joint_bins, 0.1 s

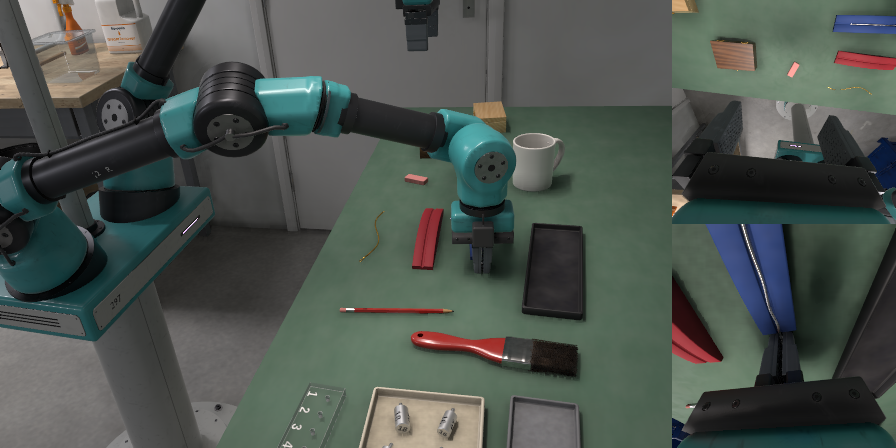R joints -17 72 47 -21 68 -73, 817 -39 863, 0 0 -100, 99 16 0, 3. L joints -9 30 78 -20 76 14, 664 297 1147, 0 0 -100, 0 -100 0, 94. Camera 914 -922 1457, -32 81 -50, 95 31 -11

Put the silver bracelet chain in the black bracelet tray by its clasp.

128 127 129 129 127 128 0 128 128 128 128 128 128 255
